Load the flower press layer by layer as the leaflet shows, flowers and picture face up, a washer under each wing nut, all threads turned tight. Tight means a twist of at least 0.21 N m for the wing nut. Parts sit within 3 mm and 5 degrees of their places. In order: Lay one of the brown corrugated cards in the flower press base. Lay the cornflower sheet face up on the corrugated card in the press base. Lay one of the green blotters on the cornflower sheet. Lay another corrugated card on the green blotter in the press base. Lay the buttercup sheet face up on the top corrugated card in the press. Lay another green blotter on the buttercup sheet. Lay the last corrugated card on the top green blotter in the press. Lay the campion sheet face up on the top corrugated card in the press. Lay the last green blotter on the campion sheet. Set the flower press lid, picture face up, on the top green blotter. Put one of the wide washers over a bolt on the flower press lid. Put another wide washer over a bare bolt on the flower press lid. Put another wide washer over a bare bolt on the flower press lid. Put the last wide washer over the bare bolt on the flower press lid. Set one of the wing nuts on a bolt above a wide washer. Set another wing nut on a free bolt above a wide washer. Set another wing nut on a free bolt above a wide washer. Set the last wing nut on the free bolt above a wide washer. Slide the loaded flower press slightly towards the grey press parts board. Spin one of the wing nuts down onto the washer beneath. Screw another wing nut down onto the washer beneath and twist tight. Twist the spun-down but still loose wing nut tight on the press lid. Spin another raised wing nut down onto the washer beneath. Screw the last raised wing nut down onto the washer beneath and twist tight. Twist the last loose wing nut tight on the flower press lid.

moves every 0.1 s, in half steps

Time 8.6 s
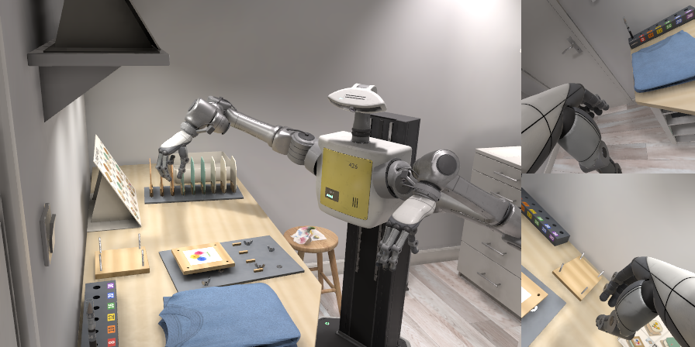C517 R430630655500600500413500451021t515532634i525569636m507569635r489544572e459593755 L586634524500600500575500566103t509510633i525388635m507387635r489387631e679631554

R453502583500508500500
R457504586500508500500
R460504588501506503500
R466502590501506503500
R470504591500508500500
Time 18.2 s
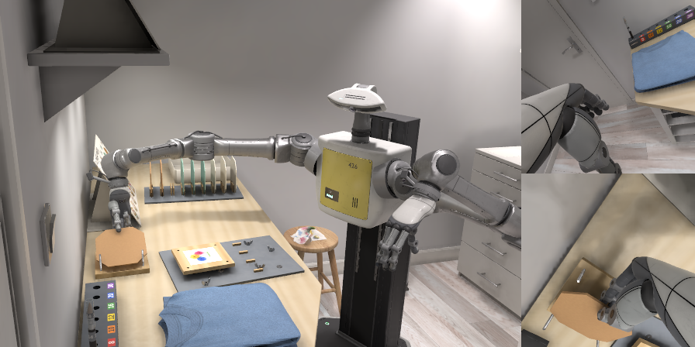C517 R391669627528543414494590543000t517541634i525556636m507557635r489547560e448620716 L585634524500600500575500566103t509510633i525388635m507387635r489387631e679631554

R502532505492500499500t501513495
R503522503494500500500t501513496
R501510503496500499500t500513496
R502502501t500513496
Rt500514496
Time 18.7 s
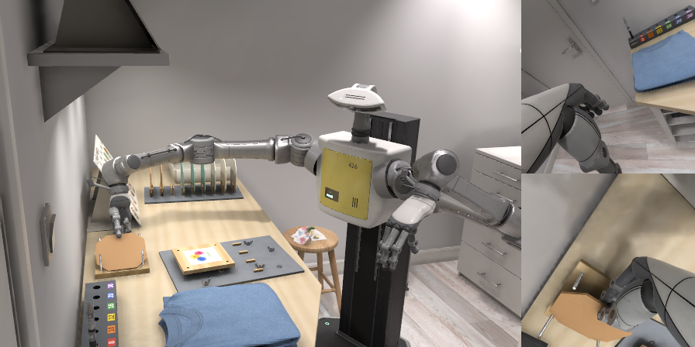C517 R391674627529539412495592539000t517541634i525556636m507557635r489547560e448623717 L585634524500600500575500566103t509510633i525388635m507387635r489387631e679631554

Rt500513496
Rt500513496
Rt500513495
Rt500507498i499496499m500497499
R502500501t500500501i500499500m500499500
R499508502t500499500i500501500m500501500
R500522506i500502500
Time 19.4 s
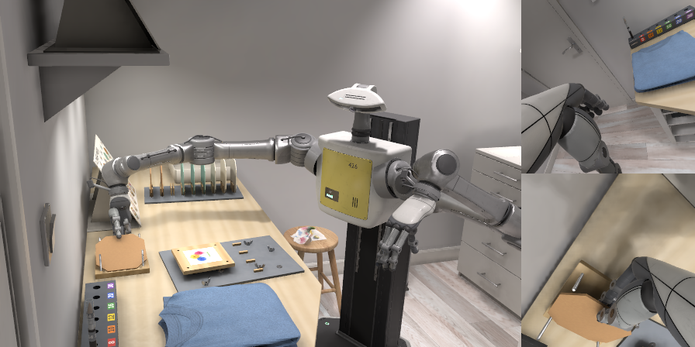C517 R390675627529539413495592539002t516539635i525556636m507558636r489547560e448624717 L586634524500600500575500566103t509510633i525388635m507387635r489387631e679631554

R499528510t500500499i500505501m500501500
R498526512i500504500m500502500
R497518516t499496500i500509500m500505500
R497510520t499493499i500510497m500508500r500498505
R495504526t499492499i500512497m500513501r500497507
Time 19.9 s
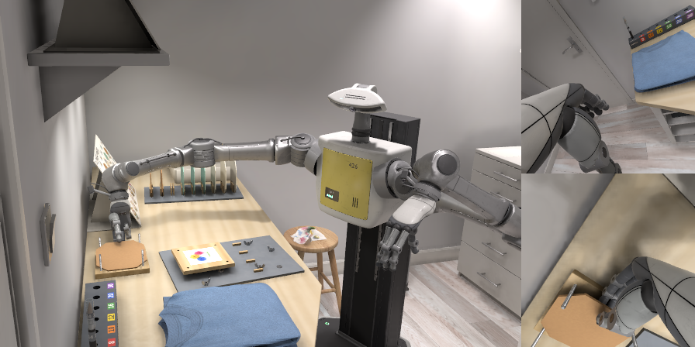C517 R389681631529539412495592539014t516533634i525563634m507563635r489545563e448627718 L586634524500600500575500566103t509510633i525388635m507387635r489387631e679631554

R494498528t499496500i501509500m500512501r500497507
R492484533t500499500i501504501m500509500r500499506e500488513
R490468541t500501500i501500501m500501500e502480520
R490444539m500498500e498472516
R497426520m500497500e502468505
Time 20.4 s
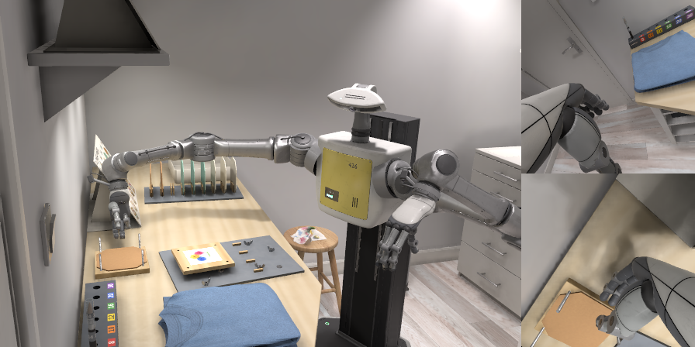C517 R386672640528539412495592539023t515531634i526569635m507571635r489543571e448623725 L585634524500600500575500566103t509510633i525388635m507387635r489387631e679631554

R500414506r500500501e502460494
R502410501500500500500
R502408501
R502408501
R502410501
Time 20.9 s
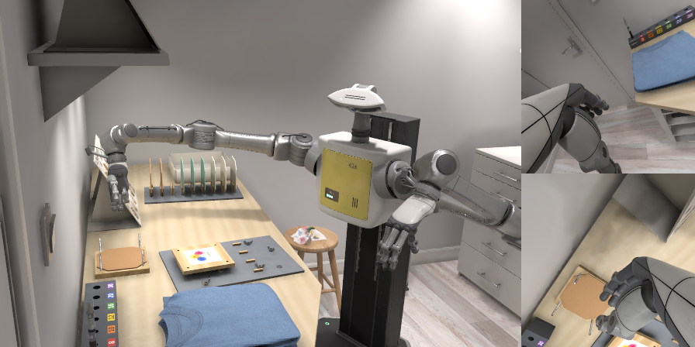C517 R386648640528539412495592539022t515531634i526569635m507570635r489543571e449612724 L585634524500600500575500566103t509510633i525388635m507387635r489387631e679631554

R503412499
R502432501
R504466501
hold
R501498503
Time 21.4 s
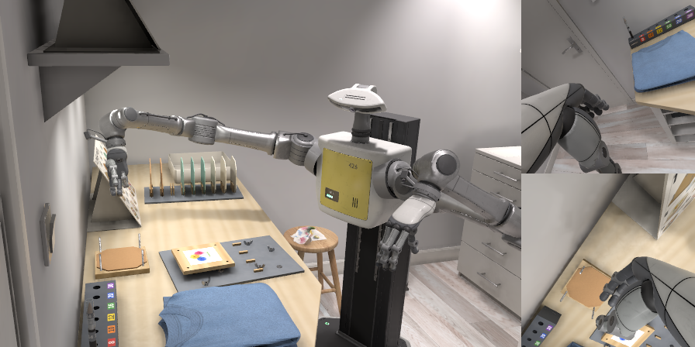C517 R386637640528539412495592539022t515531634i526569635m507570635r489543571e450606721 L585634524500600500575500566103t509510633i525388635m507387635r489387631e679631554

hold
hold
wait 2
R505460504
R509428510
R529434525e506468530
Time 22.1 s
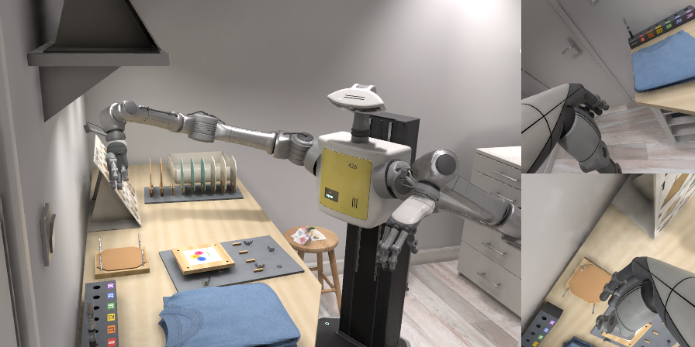C517 R387631640528539412495592539022t515531634i526569635m507570635r489543571e450602721 L585634524500600500575500566103t509510633i525388635m507387635r489387631e679631554

R549462543e507484577
R562484558e514492605
R570496567
R573500568
R570500561
